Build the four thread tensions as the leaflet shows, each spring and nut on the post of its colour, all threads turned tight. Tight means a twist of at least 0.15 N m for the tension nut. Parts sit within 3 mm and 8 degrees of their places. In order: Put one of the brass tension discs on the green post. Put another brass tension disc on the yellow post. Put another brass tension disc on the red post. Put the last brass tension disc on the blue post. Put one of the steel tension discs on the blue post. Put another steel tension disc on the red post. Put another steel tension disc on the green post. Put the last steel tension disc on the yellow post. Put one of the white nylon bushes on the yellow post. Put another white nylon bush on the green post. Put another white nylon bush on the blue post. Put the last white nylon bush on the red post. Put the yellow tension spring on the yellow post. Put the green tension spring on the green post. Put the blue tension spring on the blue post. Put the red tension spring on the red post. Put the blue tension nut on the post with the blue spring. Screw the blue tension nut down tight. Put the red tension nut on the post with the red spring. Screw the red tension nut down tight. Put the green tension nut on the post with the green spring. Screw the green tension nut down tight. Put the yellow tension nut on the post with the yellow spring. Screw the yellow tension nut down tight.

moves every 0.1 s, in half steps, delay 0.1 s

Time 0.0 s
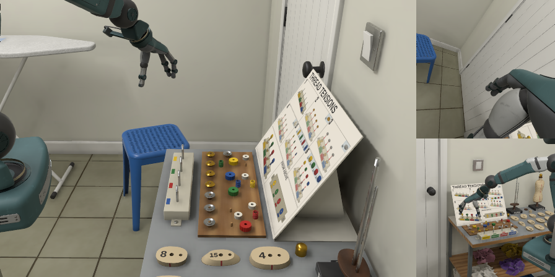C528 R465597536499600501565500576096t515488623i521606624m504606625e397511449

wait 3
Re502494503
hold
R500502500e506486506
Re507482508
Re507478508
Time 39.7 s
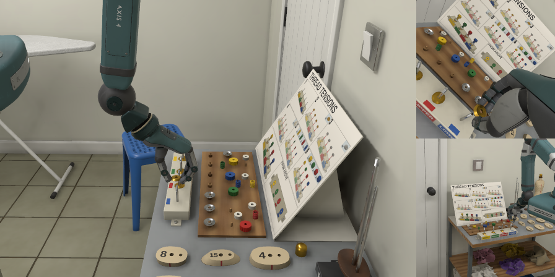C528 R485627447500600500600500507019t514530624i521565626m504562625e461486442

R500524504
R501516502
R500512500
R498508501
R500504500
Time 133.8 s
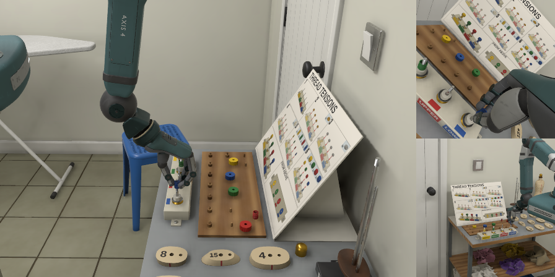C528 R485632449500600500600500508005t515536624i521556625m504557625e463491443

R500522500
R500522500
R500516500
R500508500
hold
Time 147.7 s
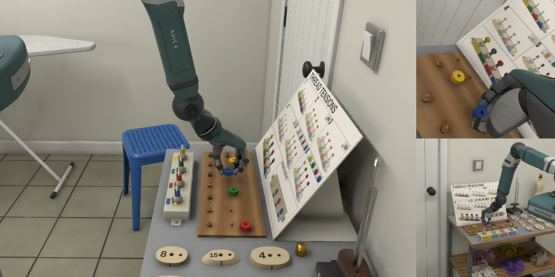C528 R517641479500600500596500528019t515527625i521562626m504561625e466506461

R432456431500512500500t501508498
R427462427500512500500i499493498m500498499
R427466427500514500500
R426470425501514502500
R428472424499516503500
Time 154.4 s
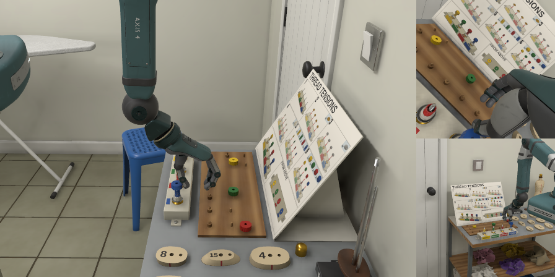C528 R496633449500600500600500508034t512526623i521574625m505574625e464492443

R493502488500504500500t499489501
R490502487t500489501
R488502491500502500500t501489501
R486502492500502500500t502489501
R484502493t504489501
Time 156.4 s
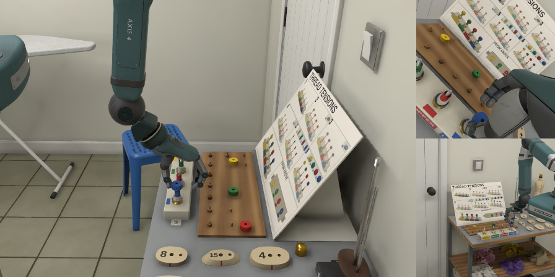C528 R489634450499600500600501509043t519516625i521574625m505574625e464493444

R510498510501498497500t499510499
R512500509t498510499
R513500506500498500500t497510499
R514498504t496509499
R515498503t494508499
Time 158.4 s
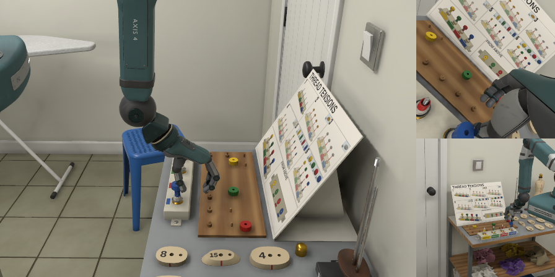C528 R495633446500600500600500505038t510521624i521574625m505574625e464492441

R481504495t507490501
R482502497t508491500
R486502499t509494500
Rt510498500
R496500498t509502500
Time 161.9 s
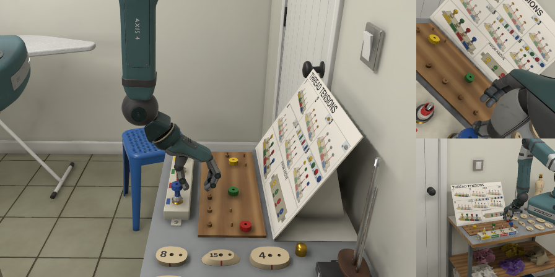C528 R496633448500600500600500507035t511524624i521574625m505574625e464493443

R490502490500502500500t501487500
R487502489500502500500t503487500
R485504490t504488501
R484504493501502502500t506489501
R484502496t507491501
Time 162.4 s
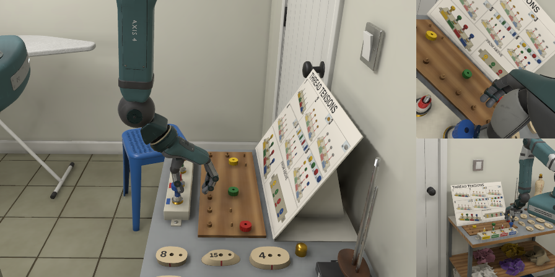C528 R495633446500600500600500505043t509517624i521574625m505574625e464493441

R485502497500502500500t509494501
R485500497t510497501
R486500499500500500500t510500501
R489500502t509503500
R491500505t507506500
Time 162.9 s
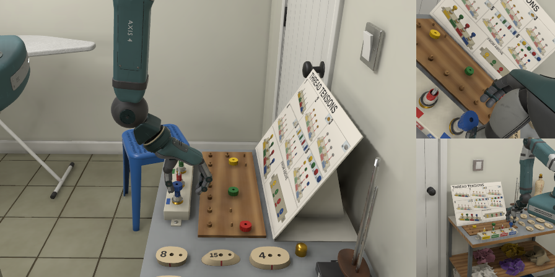C528 R491634446500600500600500505049t515510625i521574625m505574625e464493441

R492500507500498500500t505507500
R493500508t504508500
R494500510500498500500t504509500
R497500511500498500500t503509499
R501500513500496500500t503510499
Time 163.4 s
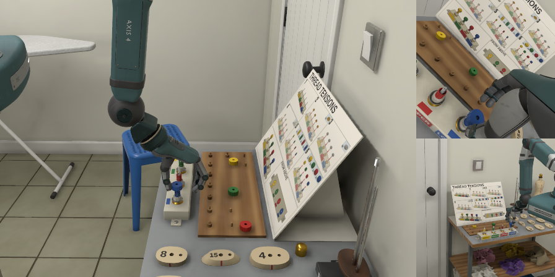C528 R489634448500600500600500507045t517514625i521574625m505574625e464493442

R503500512t502510499
R505500513502498499500
R507500512502498499500t500510499
R510500510t499510499
R512498509499498498500t498510498
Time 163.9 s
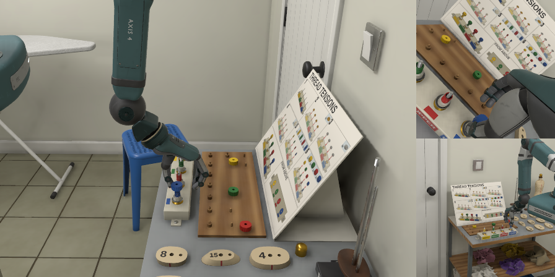C528 R489634451500600500600500509042t519517625i521574625m505574625e464493444

R511498507499498498500t497510498
R513500506500498500500t496509498
R515500503t495508499
R513500499t494505499
R512498497t493503500
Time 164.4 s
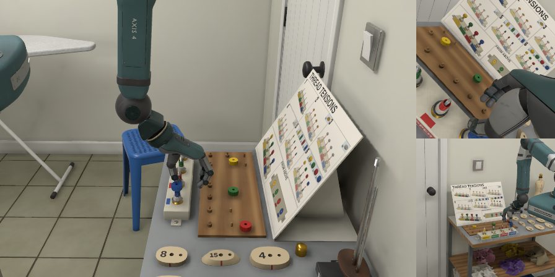C528 R492634452500600500599500511035t520525624i521574625m505574625e464493445

R510500497500500500500t492500500
R509500495t492497500
R508500493500502500500t493495500
R507500492t493493500
R503502489500502500500t494492501
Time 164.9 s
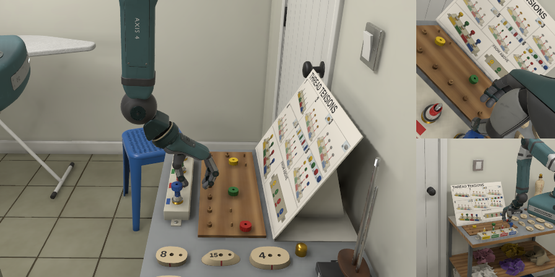C528 R495634451500600500600500509032t515527623i521574625m505574625e464493444

R500502488500502500500t496491501
R497502488500502500500t497490501
R496502489500502500500t498489501
R491502489500504500500t499489501
R490502490t501489501
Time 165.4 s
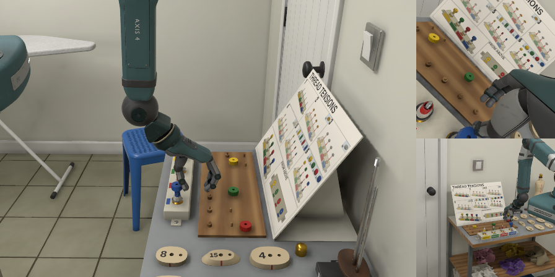C528 R496633448500600500600500507036t511523624i521574625m505574625e464493442

R488502491500502500500t502488501
R486502492500502500500t503488501
R484502493t504488501
R483502494500502500500t506488501
R484502496t507490501
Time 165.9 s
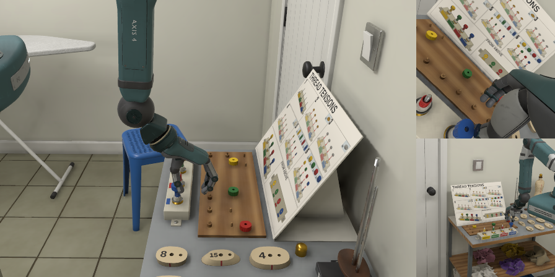C528 R494633446500600500600500505041t510519624i521574625m505574625e464493441

R485502497t509492501
R486502499t510496501
R485502502t510499500
R489500504500500500500t509502500
R491500505500498500500t508504500
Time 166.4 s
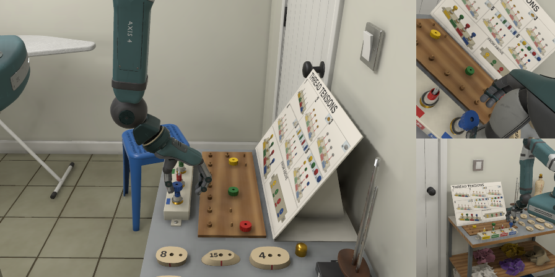C528 R491634446500600500600500505049t514510625i521574625m505574625e464493441

R496500505t506507500
Rt502508500
R500500500t501509499
Rt500510499
Rt499511499
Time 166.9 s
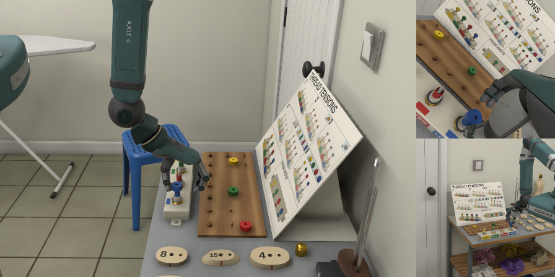C528 R490634447500600500600500506047t519513625i521574625m505574625e464493442

R502500503t499511499
R500500507500498500500t499512499
R499500510t499513499
R500498512500496500500t500513499
R504498514
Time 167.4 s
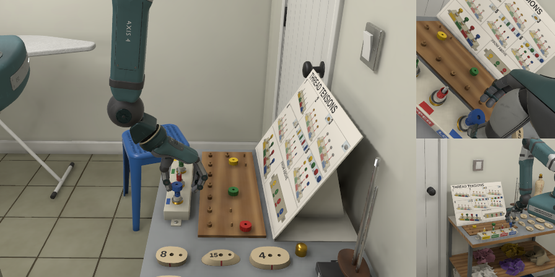C528 R489634448500600500600500507043t514516625i521574625m505574625e464493442

R508500514500496500500t504512499
R503500517496490498500
R494498522489478497500t506514498
R485500522484472496500t506514498
R481500518484470496500
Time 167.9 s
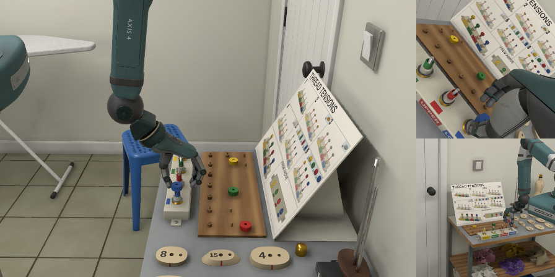C528 R487634452501600494598500520036t517523624i521574625m505574625e464493446

R480500509483472494500t501501499
R486500499483474494500t498492501
R491502492482474492500t497490501
R493502488481474490500
R495502487480476489500
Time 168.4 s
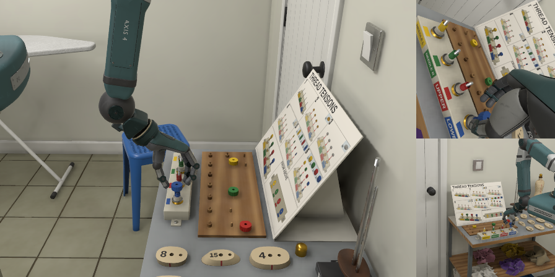C528 R484634452511597479590500544037t516522624i521574625m505574625e464494449

R499502487480476489500
R500502488479476487500
R499502491478474485500
R498502497477474481500
R496502500479474480500
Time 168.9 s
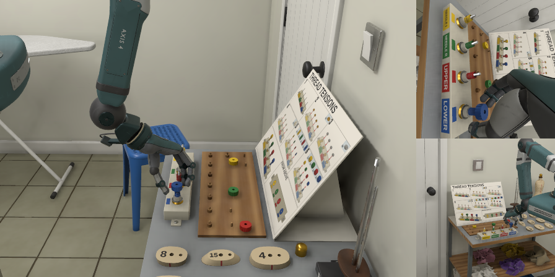C528 R484634449529589465577500564039t515520624i521574625m505574625e466498449

R496502500485482486500
hold
R500500500499498498500
hold
Rt500502500i500497500m500498500
Rt500511500i500488500m500488500
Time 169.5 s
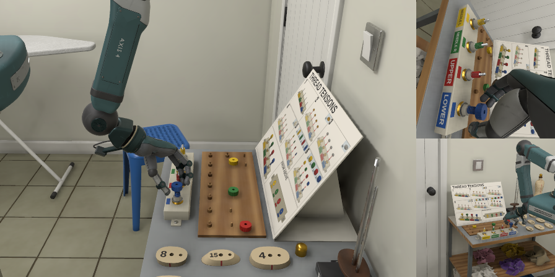C528 R484634449541582461569500572039t515520624i521574625m505574625e467503450

Ri500488500
Rt500510501i500487500m500488500
Rt500507500i500497499m500499499
Rt501508497i500491497m500497498
Rt502520491i499483493m500493496
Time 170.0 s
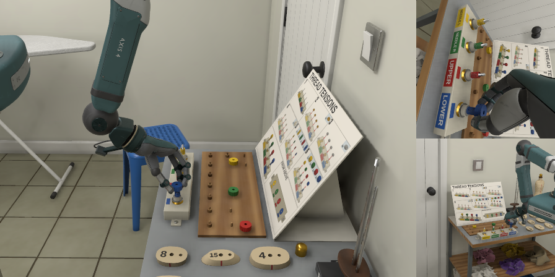C528 R484634449541582461570500572020t515530625i521565626m504564626e467503450

Rt503530486i499476490m500488495
Rt503529487
R499498498509510508500t503530487i498475490m500489495
R502496499520524518500m501490496
R505496497531540526500t504530487
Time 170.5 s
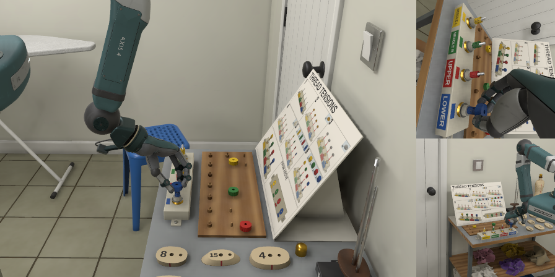C528 R485634449535586463573499568016t515531623i521564625m504562624e467502449

R506494494539552528500
R505494493545560525500
R505496493546564519500
R502496492545566513500
R499496491543564507500
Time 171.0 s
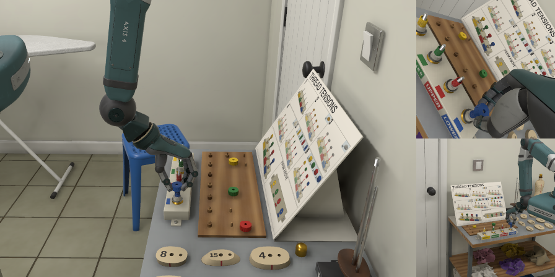C528 R485634449503600491598499522016t512531623i520563625m505561624e464494445

R499498491545564502500t508530487
R497500490546564496500
R495500491547562489500t510531487m500491497
R493502492548560484500
R492502493545552481500
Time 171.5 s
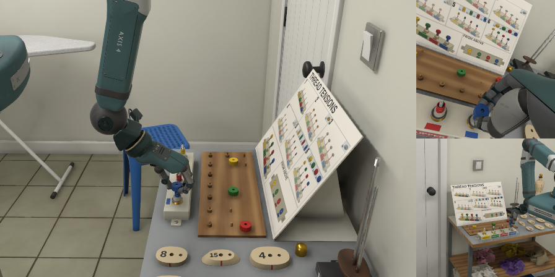C528 R485634448512595530593500464016t511531623i520563625m504562624e466497440

R493504495538540478500
R494502497525524483500t512531486
hold
hold
Rt511527489i500478491m500491497
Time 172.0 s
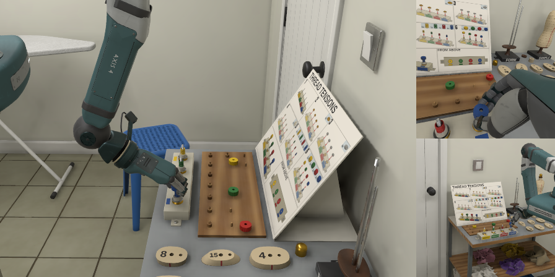C528 R485634448533583546581500442016t511532623i520563626m504562624e470508439

Rt505513496i500490497m500496499
R500500500t500499500i499500500m500501500
Rt499497500i499503500m500502500
Rt500496500i499504500m500504500
Rt502490500i499509499m500510500
Rt503491501m500511500
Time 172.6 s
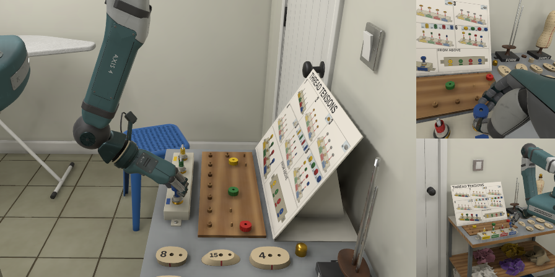C528 R484634448533583546581500442022t511529623i521566626m504565624e470508439

Rt503494501i500505500m500506501
Ri501501500m500501501
R501498502488490507500
R505498504472474516500t501500500
R506496506456454521500
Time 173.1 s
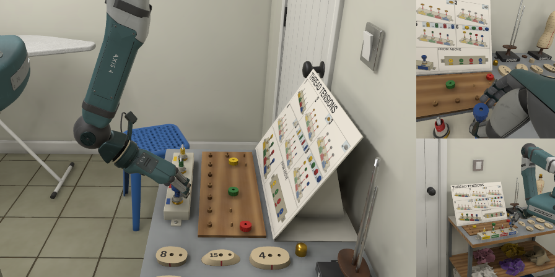C528 R484634448530585544583500444038t514520624i521573625m504573625e469507439

R507496508448438521500
R505496509445430516500
R503496510445426509500
R501498509447424501500
R499500510448424493500
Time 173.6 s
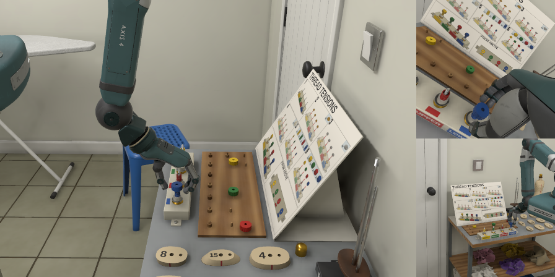C528 R485634448501600507600499498038t515520624i521573625m504573625e465494442

R495502507447424485500
R491504508446424476500
R490504506452436470500
R491504505461450469500
R495504503475470477500
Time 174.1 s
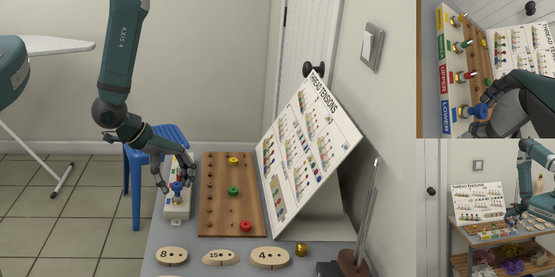C528 R484634448527590466579499562038t515520624i521573625m504573625e466498448

R498502501490488490500
hold
hold
Rt500502500i500498500m500497500
Rt500511500i500488500m500488500
Rt500511500m500488500
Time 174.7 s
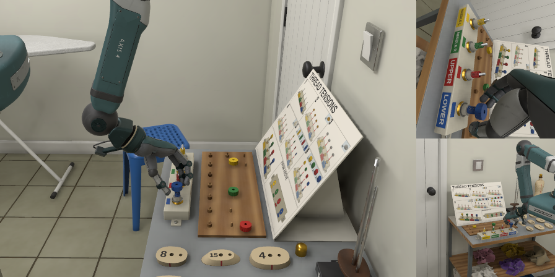C528 R484634449541582461570500572037t515521624i521573625m504572625e467503450

Rt500511500i500488500m500488500
Rt501500500i500497499m500499499
Rt502512496i499489496m500496497
Rt503525490i499482493m501491495
Rt503531486i499477490m501488494
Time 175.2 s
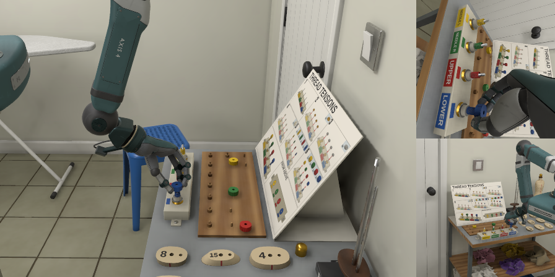C528 R484634449541582461569500572020t515529624i522565626m504564626e467503450

Rt503529487
R502498499508510509500t503530487i497476491m500486495
R503498498520524518500
R506496494533540525500t504531487i497478492
R509496492539554528500i499478491m501487494
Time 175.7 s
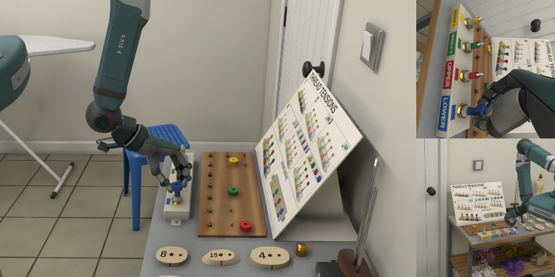C528 R484634449532587464575499566017t514531624i521563625m503563626e466500449

R508496491545562525500
R506496490543564519500
R505496488545566513500
R504496486546566508500t511531486
R501498486545566502500
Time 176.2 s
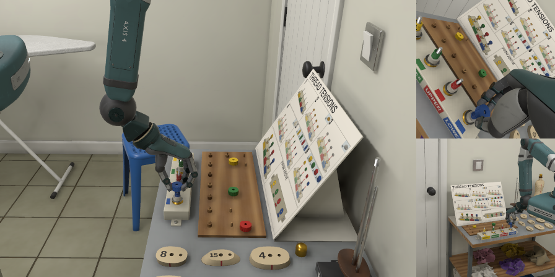C528 R485634449502600494599499517015t509532623i522561625m503562625e464494444

R498500485546566496500
R495500487548564491500
R494502485548562484500t514531487
R492502486546554480500
R491504492539542480500t517531487
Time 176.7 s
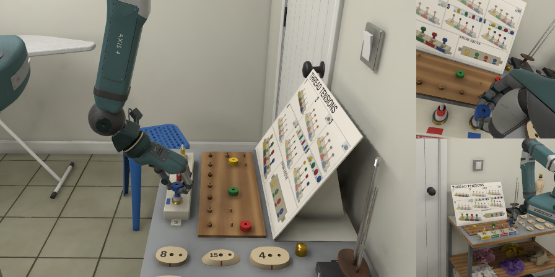C528 R485634448515593534591499460015t507533623i522561625m503563625e467500440

R494504494526526485500
Rt518530487i498478490
R498502497503504498500
Rt519530487i499477490
Rt516528489i499479491m501487495
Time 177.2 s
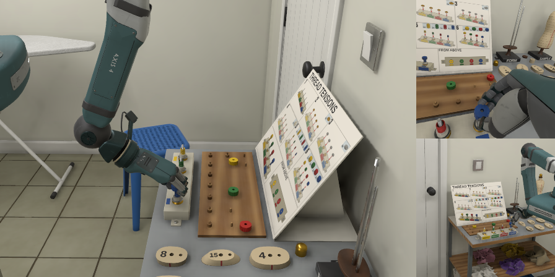C528 R485634448532583546582500442015t507533622i520563626m504563625e470508439

Rt508513497i498490497m500494498
Rt498499500i496501500m500501500
Rt499497500i499502500m500503500
Rt500495500i499504500m500504500
Rt504490501i499508499m500509500
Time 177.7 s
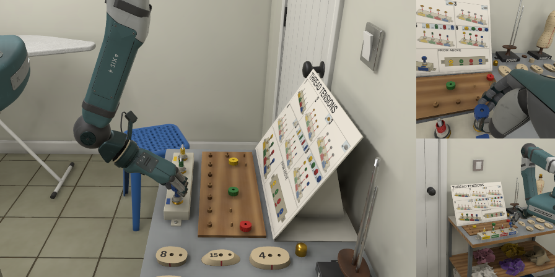C528 R485634448533583546581500442019t506531623i521565626m503566625e470508439

Rt507490501i500508499m501507500
Rt506494501i501505499m501503500
Rt504498501i501501500
R500490500t502500501i500499500
R500474500t502501500
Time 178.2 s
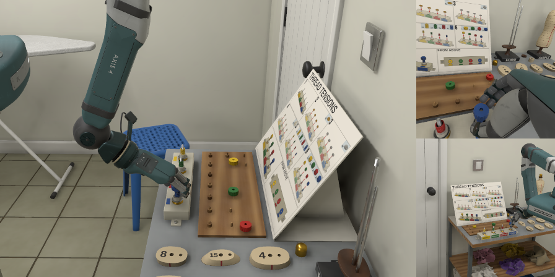C528 R484634448533583546581500442037t513521624i521573625m504572625e470508439

R517466493492496502500i500499500
R538468482482490506500
R554478478476484507500
R561490474475482508500
R565500472473480509500
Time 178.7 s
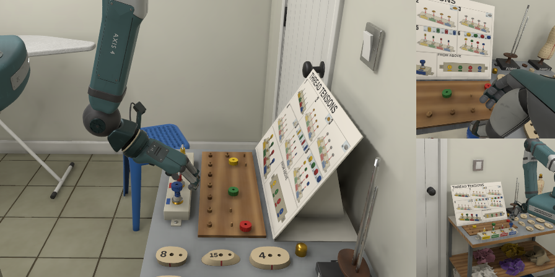C528 R491627445527588539585497448035t515522624i521572625m504572625e466496436

R566506471474478511500
R565510472474478511500
R563512473476478510500
R562514471476476510500
R562518471476476510500
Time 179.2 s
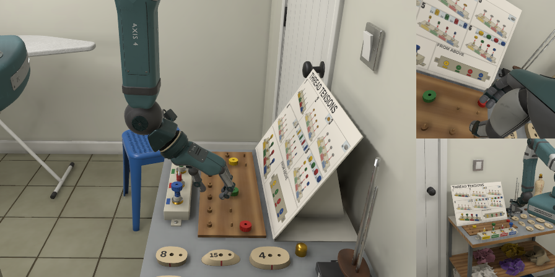C528 R508630437513597520594495467035t515522624i521572625m504572625e464493433

R560522472478476510500
R557524474480478509500
R545526478483482507500
R529524486489488504500
R514516492494494501500
